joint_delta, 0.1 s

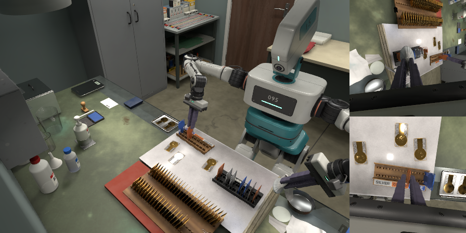R joints 119 84 -107 137 90 -89 56, 348 -327 109, 21 -2 -98, -7 -100 0, 13. L joints 93 61 -72 88 123 -87 34, 495 227 235, 8 -64 -77, 0 -77 64, 10. Torso joints 252. Base. Camera 1140 313 942, -57 -55 -60, -68 73 -3

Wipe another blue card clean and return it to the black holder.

R519461528486544477523500 L500500500499500500499491 B500500500
